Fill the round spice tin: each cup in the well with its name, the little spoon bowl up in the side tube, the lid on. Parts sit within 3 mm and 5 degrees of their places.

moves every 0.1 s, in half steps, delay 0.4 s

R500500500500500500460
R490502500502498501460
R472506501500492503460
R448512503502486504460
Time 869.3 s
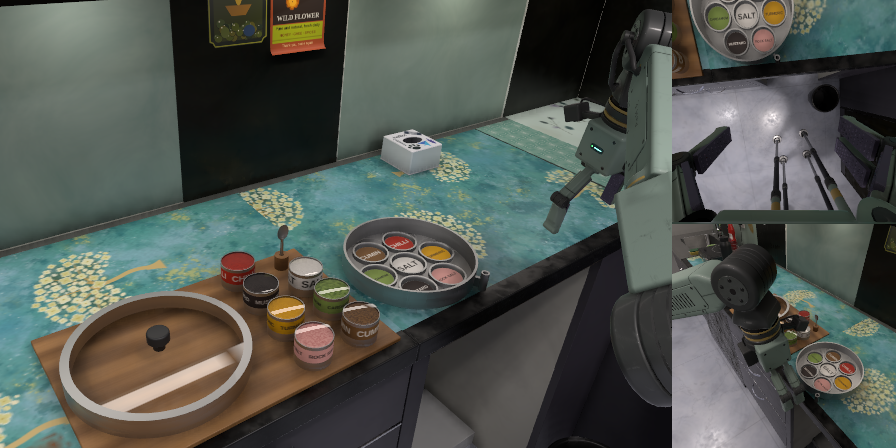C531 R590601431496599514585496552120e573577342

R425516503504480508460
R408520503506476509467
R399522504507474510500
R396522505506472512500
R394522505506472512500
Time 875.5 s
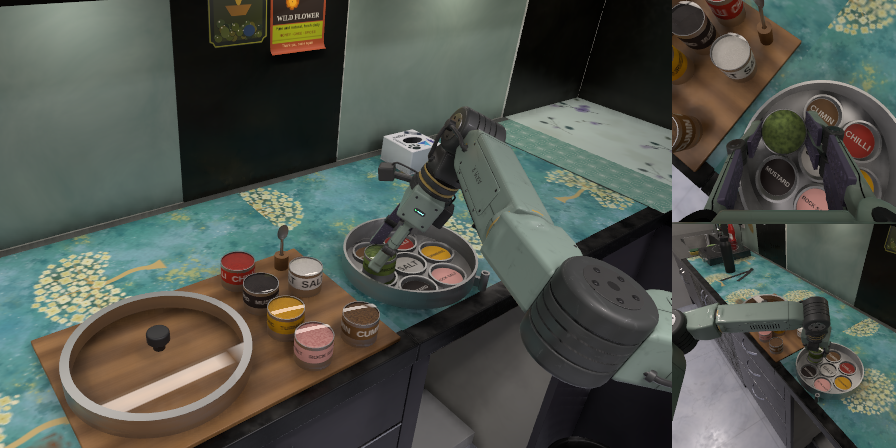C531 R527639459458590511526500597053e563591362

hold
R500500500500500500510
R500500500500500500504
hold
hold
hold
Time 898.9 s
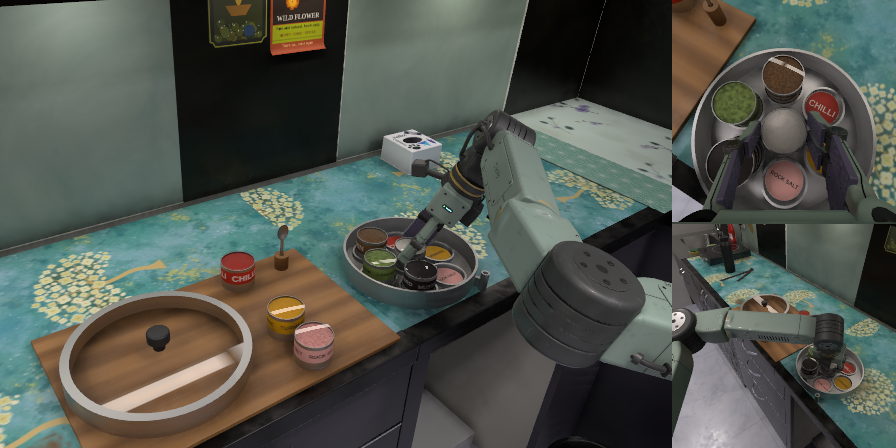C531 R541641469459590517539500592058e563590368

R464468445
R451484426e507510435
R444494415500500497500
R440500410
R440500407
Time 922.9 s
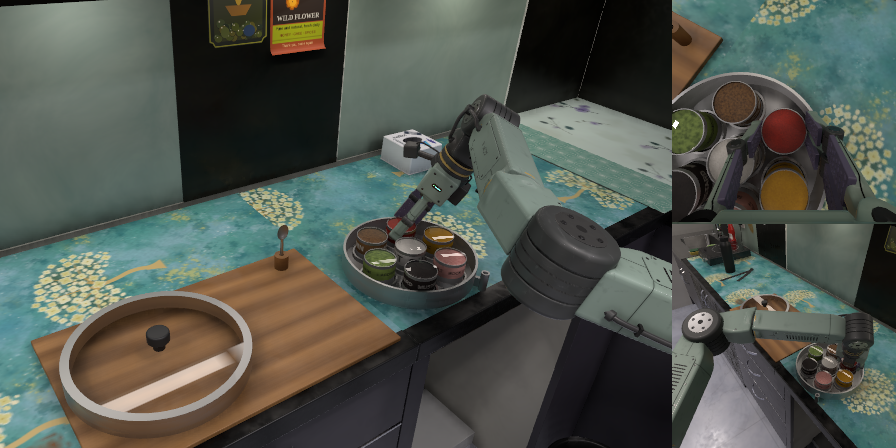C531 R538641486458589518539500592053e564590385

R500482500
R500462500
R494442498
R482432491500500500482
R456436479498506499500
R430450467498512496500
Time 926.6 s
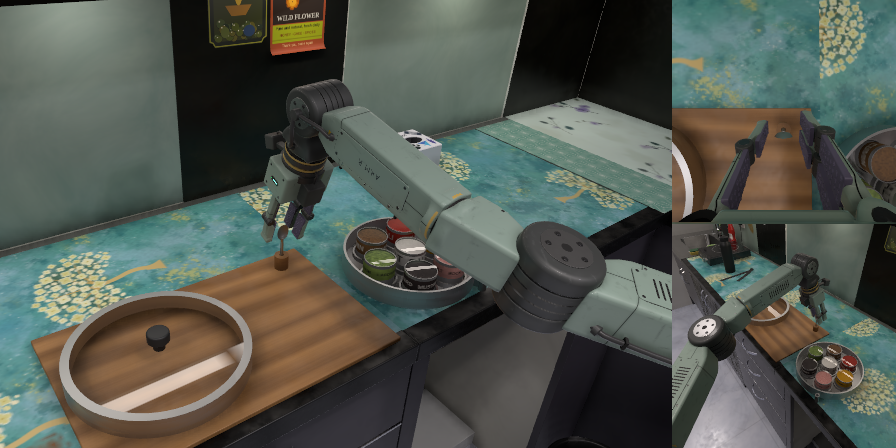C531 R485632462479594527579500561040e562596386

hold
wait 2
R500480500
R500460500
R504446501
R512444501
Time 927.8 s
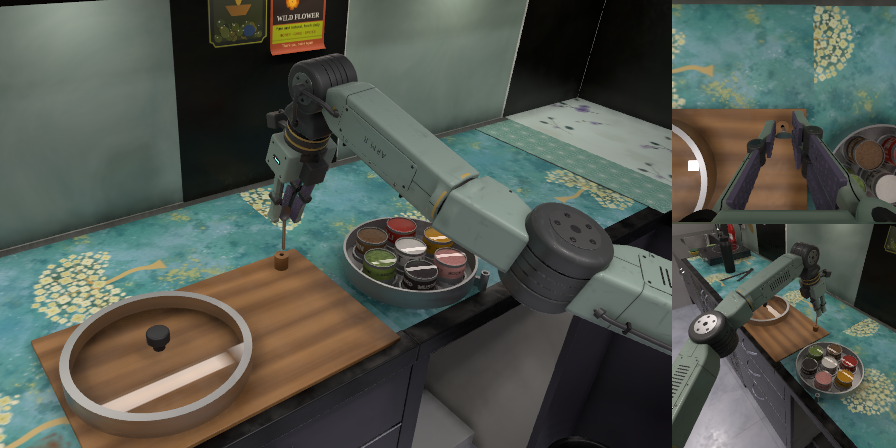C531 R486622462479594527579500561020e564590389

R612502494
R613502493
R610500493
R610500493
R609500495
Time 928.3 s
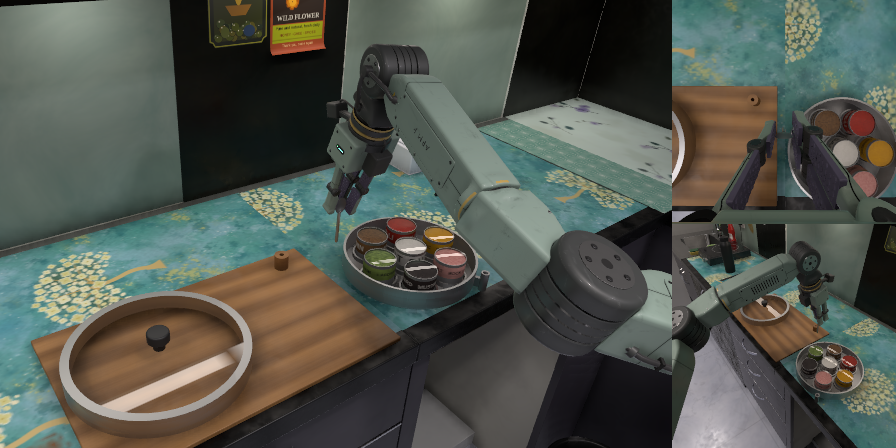C531 R510617461478594527579501561020e563588368

R612502494
R614504495
R608512493
R596522495
R572526497
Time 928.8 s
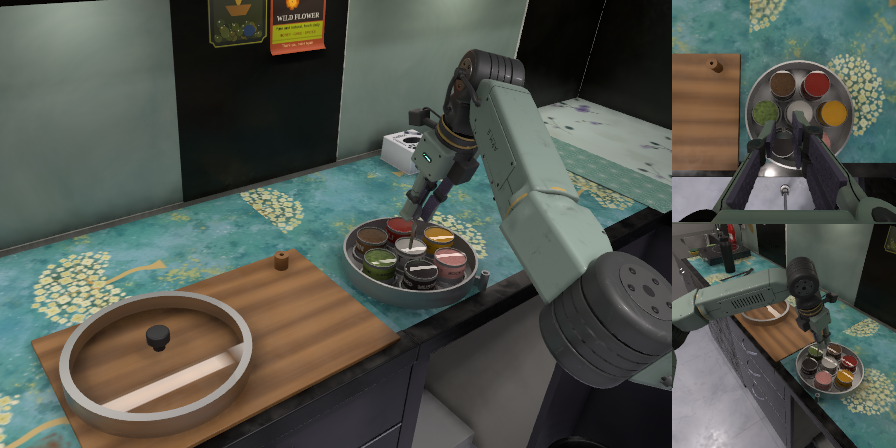C531 R540617459478594527579501561020e566585356

R547524498
R523516500
hold
hold
hold
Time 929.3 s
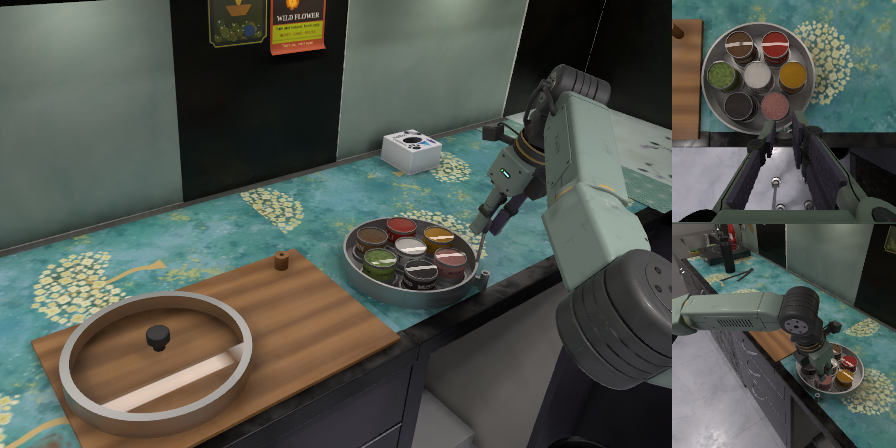C531 R567621458478594527579500561020e567583354

hold
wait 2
R501510498e496510502
R503520500
R503528500
R500530500
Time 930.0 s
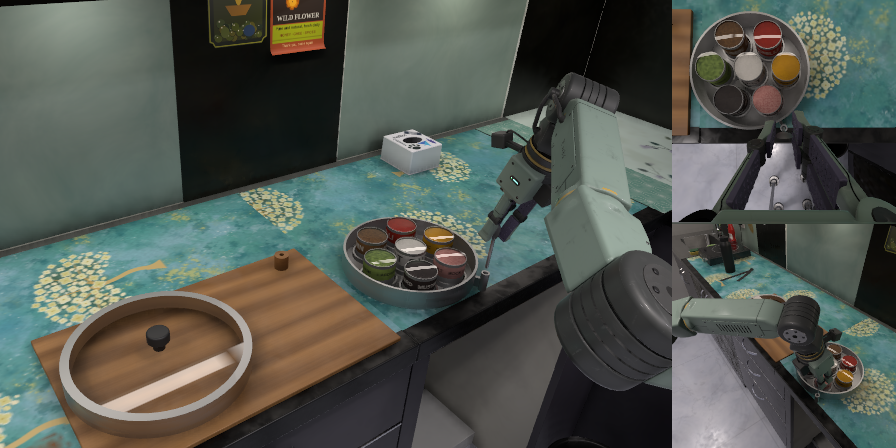C531 R570623458479594527579500561020e567583354

R500526500
R501522498
R501518498
R500514500
hold
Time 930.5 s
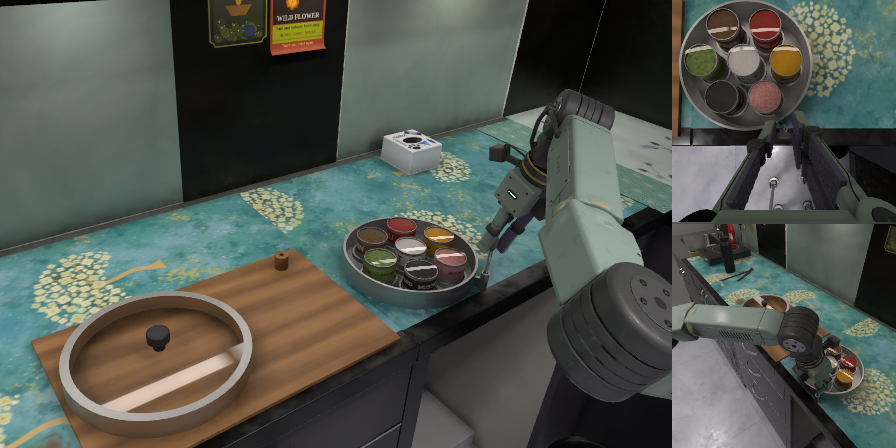C531 R570630457479594527579500561020e566587353

hold
hold
R500500500500500500517
hold
hold
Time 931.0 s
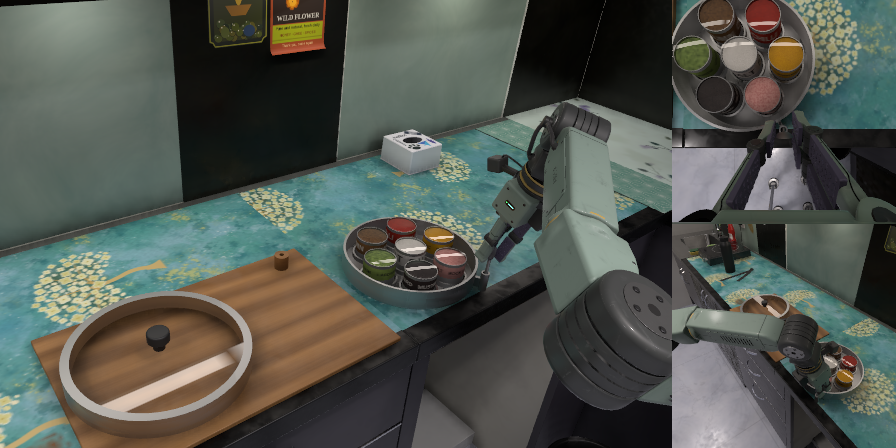C531 R570633457479594527579500561020e566588353

hold
hold
hold
hold
hold
hold
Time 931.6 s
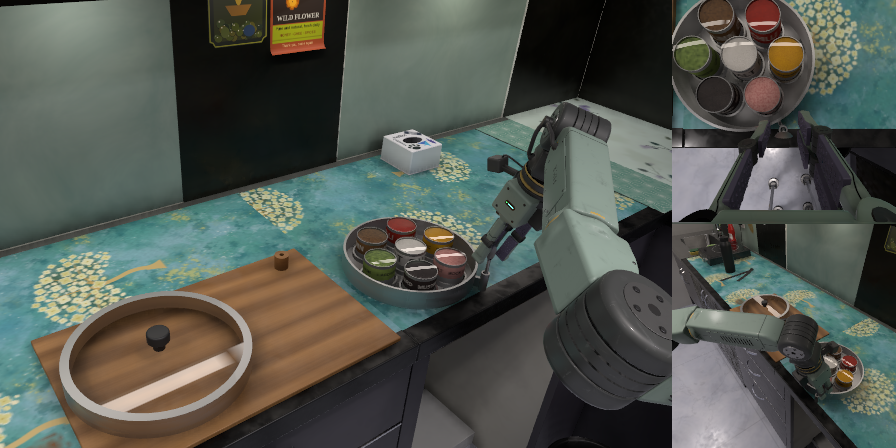C531 R570633457479594527579500561037e566588353

hold
hold
hold
R500482500
R500462500
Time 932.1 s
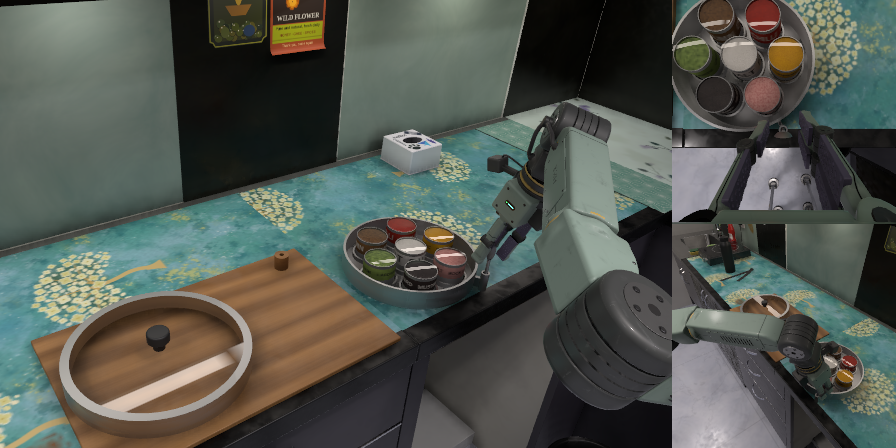C531 R570633457479594527579500561037e566588353

R497450498
R489448494500500500508
R465458484
R439472471500498500500
R418486463502496501500
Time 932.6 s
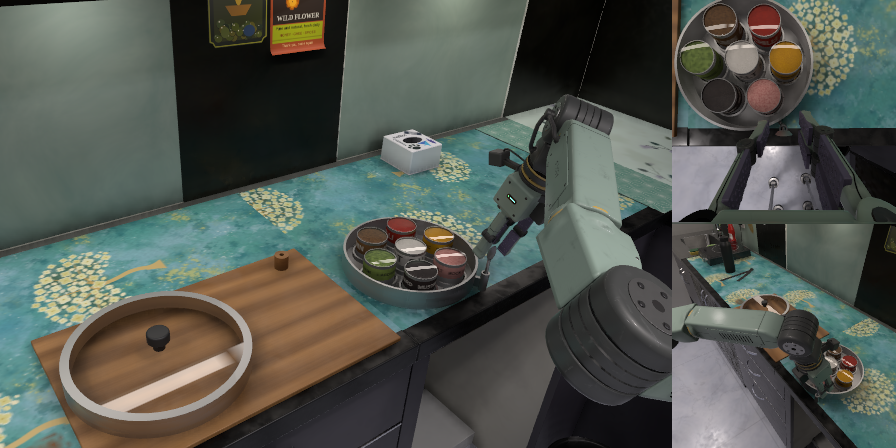C531 R570627457479594527579500561037e567585353

R405494456500492503500
R402498454500488503500
R400500453502486504500
R399500454504484505500
R400500453502482507500
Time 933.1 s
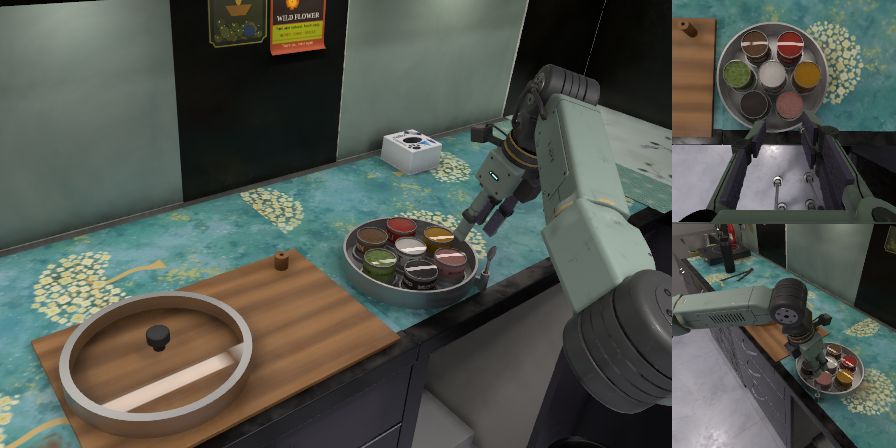C531 R558619452479594527578500562045e568585348

R400500453502482507500e502516484
R404500455504480505500
R399500454504478505500
R399498454504478508500
R400500453504478508500
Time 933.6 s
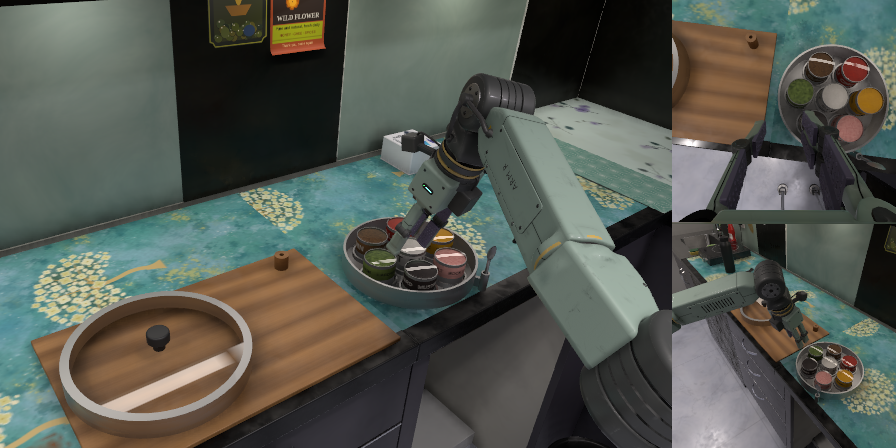C531 R530619439472593526569501572045e570588339

R402500454502480507500
R402500457502480507500
R401498455502480507500
R402500454504482505500
R402500457504486505500
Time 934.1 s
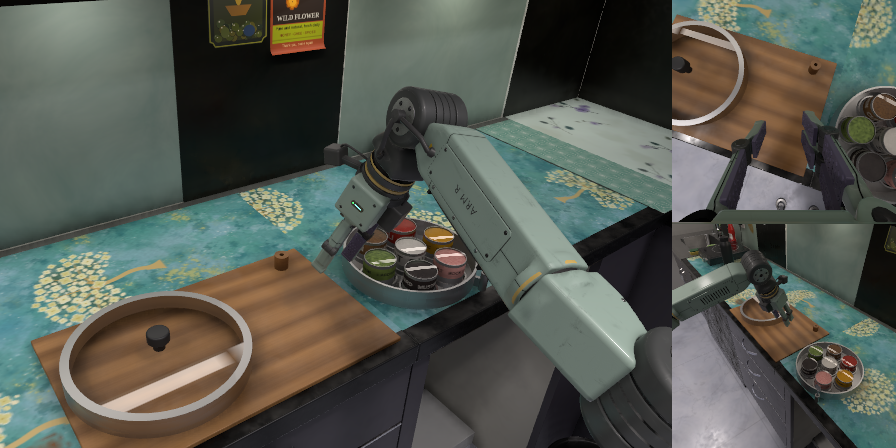C531 R503619426463590522554501584045e570591338

R401506455502486507500
R404514458501488506500
R412526461502492504500
R418534466502494504500
R439534474
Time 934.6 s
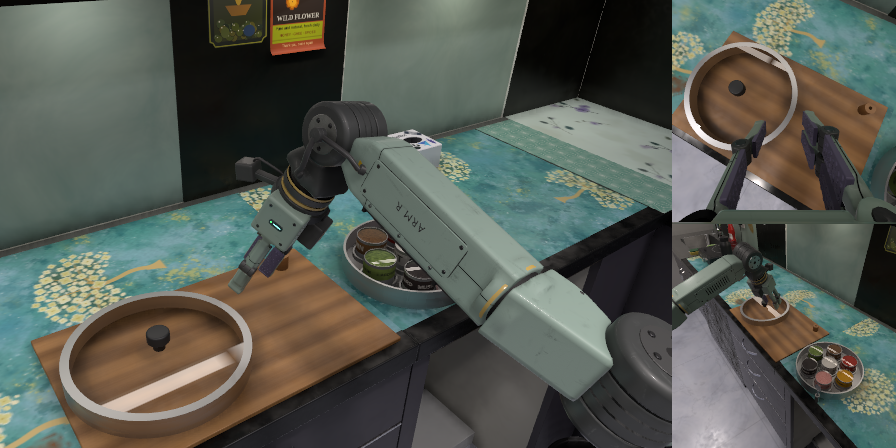C531 R476619412457588518539500592045e567592345

R462530484
R482516494
hold
hold
hold
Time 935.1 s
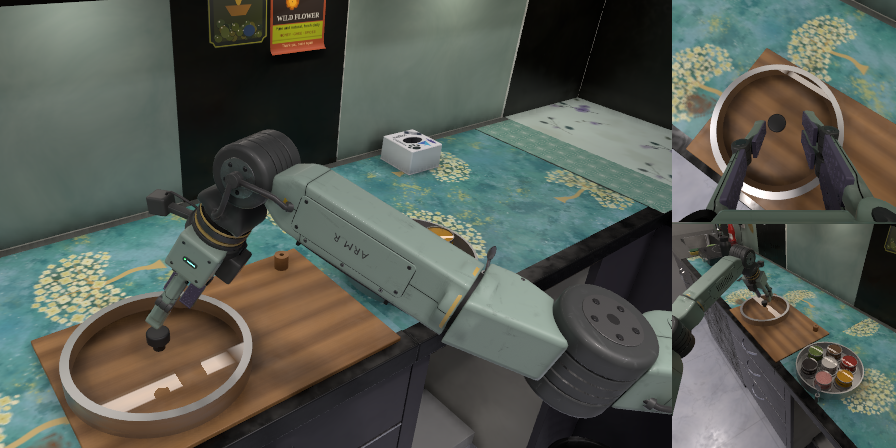C531 R453626402454587516532499595045e562596359

hold
hold
R499500502
hold
hold
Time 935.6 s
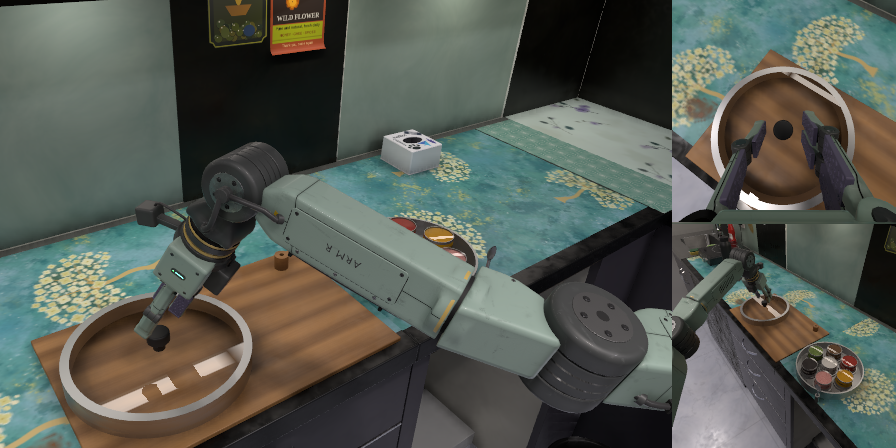C531 R451628401453587516532500595045e562597360

R500498500
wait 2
R500512500
R500524500
R500532500
R500530500
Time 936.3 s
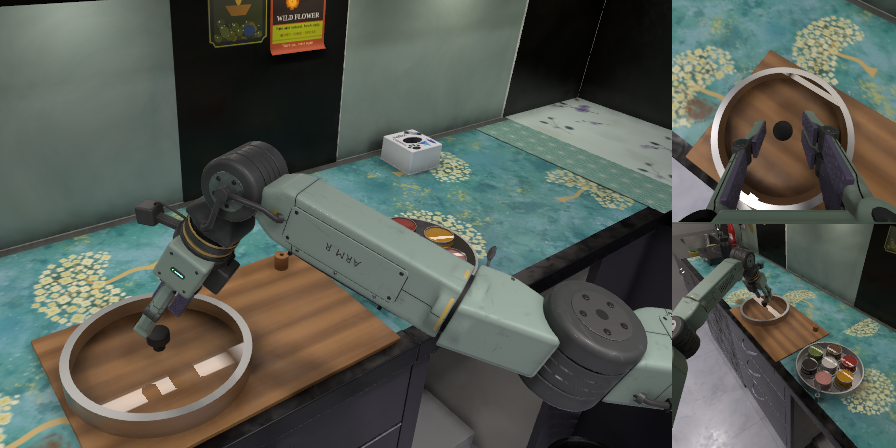C531 R451628401453587516532500595045e562597361

R500522500
R500512500500500500476
R500508500
R500506500
hold
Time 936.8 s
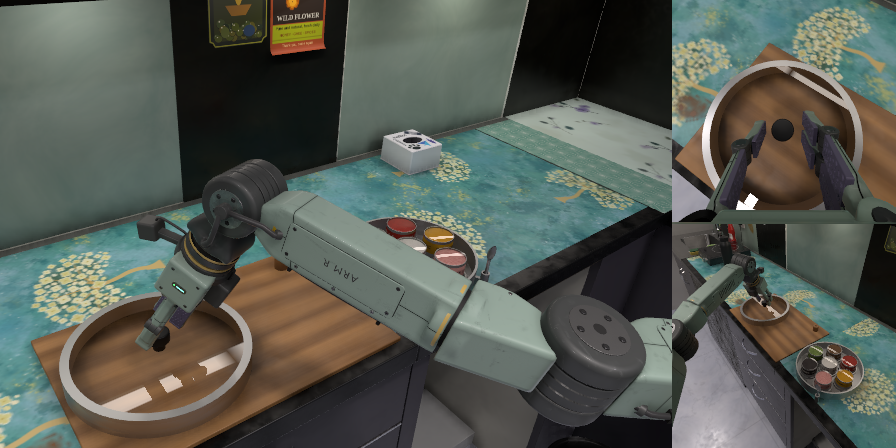C531 R451634401453587516532500595045e562600358

hold
hold
hold
R502484501
R505464504500500500490
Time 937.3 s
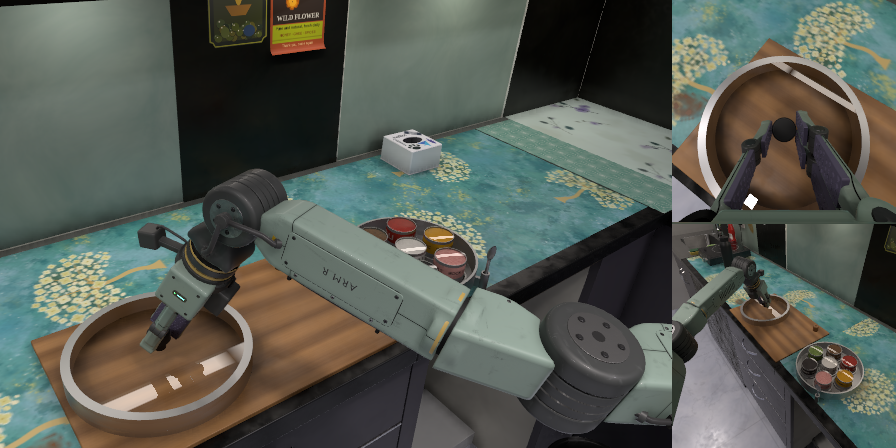C531 R451636401453587516532500595029e562601358

R521446516
R540438530
R559448545
R576464555
R583480560
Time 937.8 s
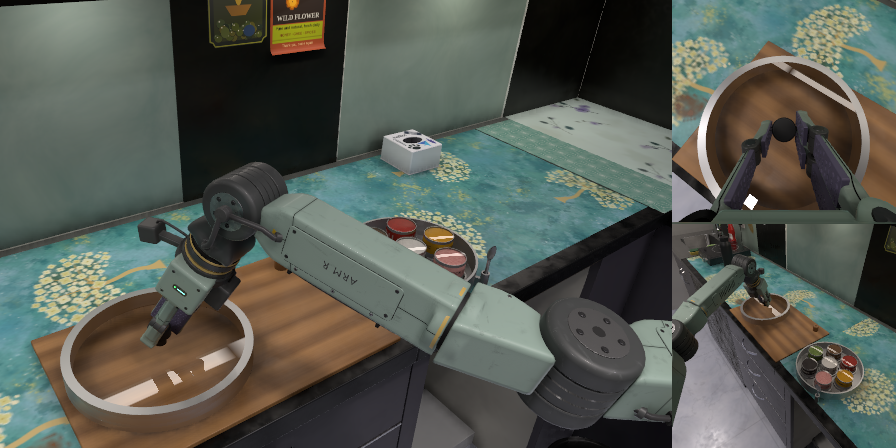C531 R451633402453587516532500595029e562599358

R583486563
R585492564e505498484
R586498565e504496491
R585500564e503488500
R583498560e502488504
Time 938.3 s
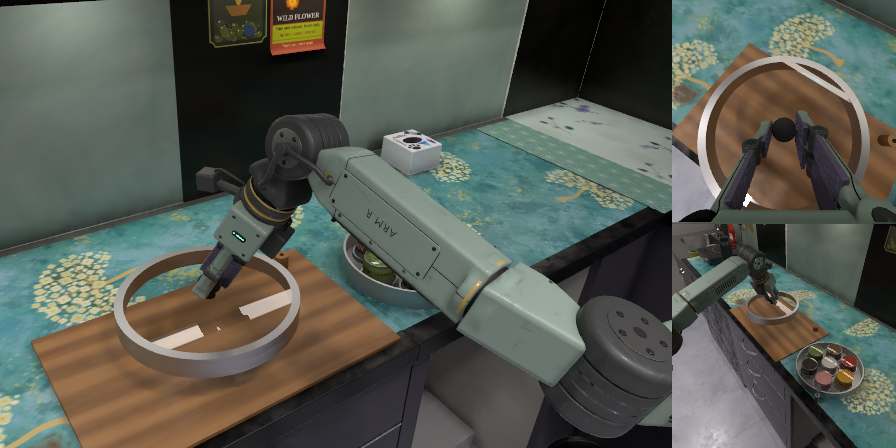C531 R468622414452587516532500595029e565593350

R583496563
R585498564
R583500563
R583498563
R585498564
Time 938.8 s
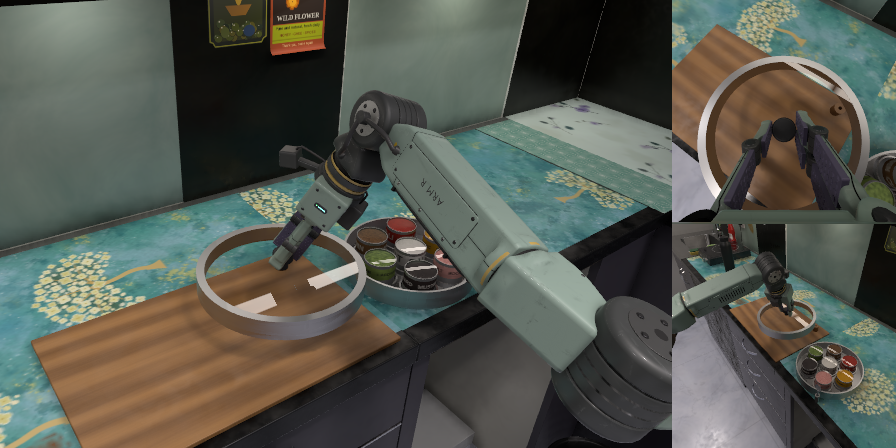C531 R491621431452587516532500595029e567591347

R586498565
R585498564
R581498561
R577498558
R574500555
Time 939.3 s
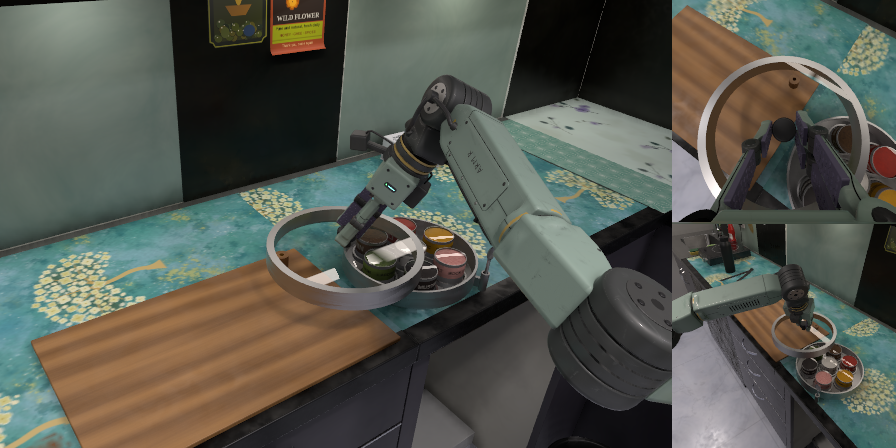C531 R517621450453587516532500595029e566585356

R558502543
R538504529
R519504512
hold
hold
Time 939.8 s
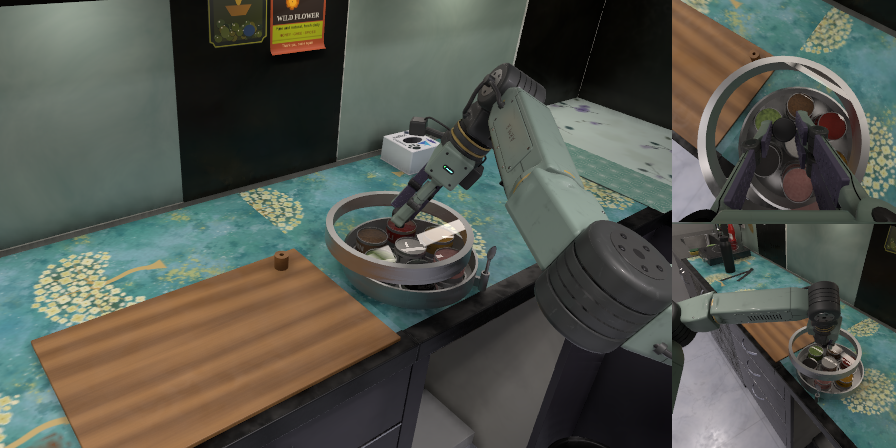C531 R536621465453587516532500595029e566582366

hold
hold
hold
hold
hold
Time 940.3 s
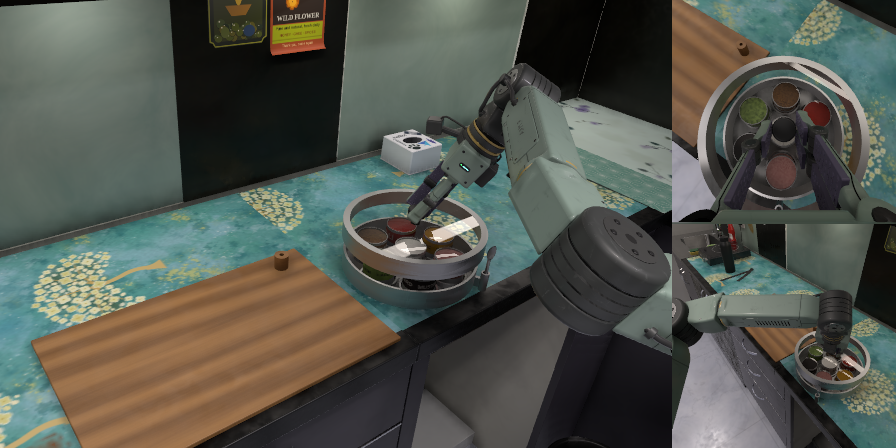C531 R541622469453587516532500595029e566581370

hold
R501512498
R501528498e493518500
R500532500
R500530500
R501522498
R501516498
R502508501
hold
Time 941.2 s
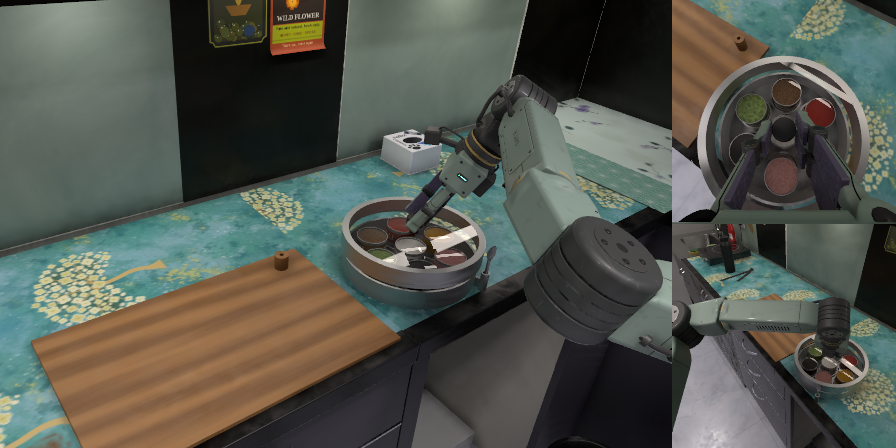C531 R541627469453587516532500595029e565584369

R500500500
hold
R500502500500500500523
hold
hold
hold
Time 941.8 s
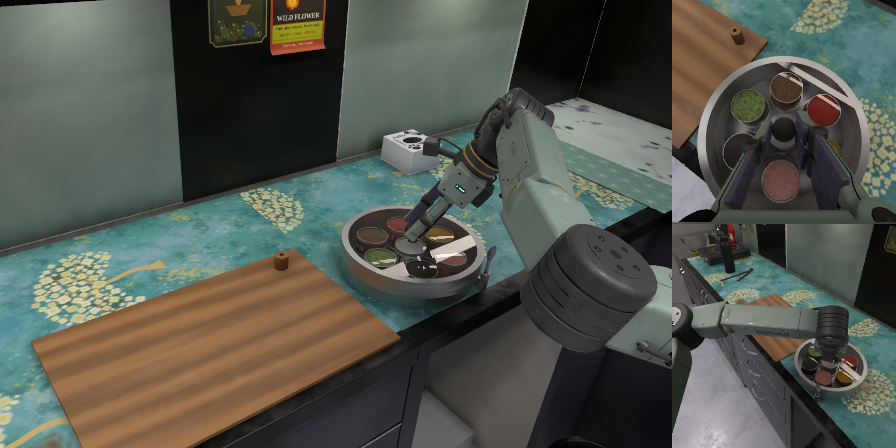C531 R541631469453587516532500595029e564586369

hold
hold
R500498500
R500484500
R500466500500500500538
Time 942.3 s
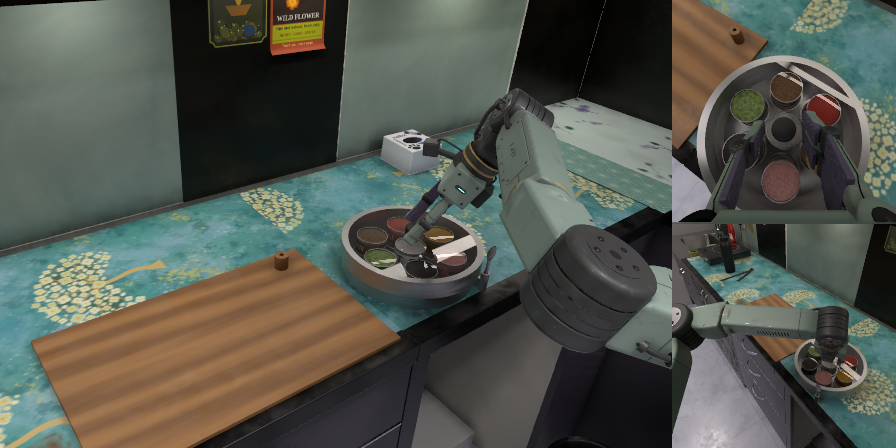C531 R541631469453587516532500595052e564586369

R507446498
R514430495
R523422492
R529428492
R524446491
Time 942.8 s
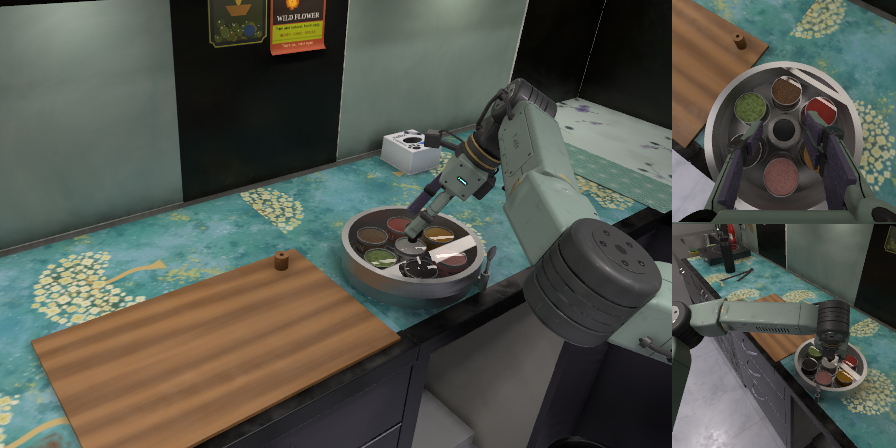C531 R541626469453587516532500595055e564584369

R518464493
R510482497
hold
hold
hold
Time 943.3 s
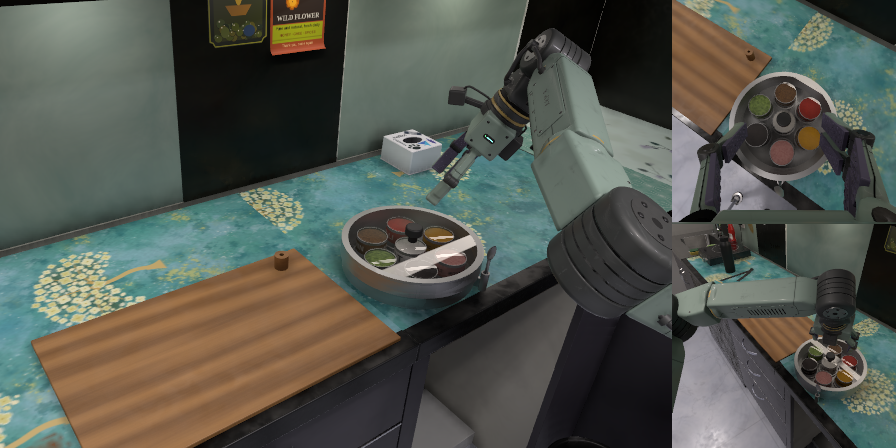C531 R548608466453587516532500595090e569575369

hold
hold
hold
hold
hold
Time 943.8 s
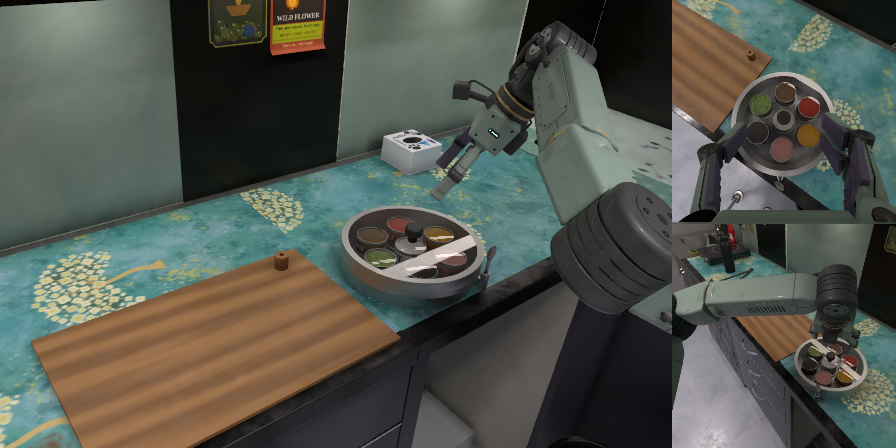C531 R548607466453587516532500595090e569574369

hold
hold
hold
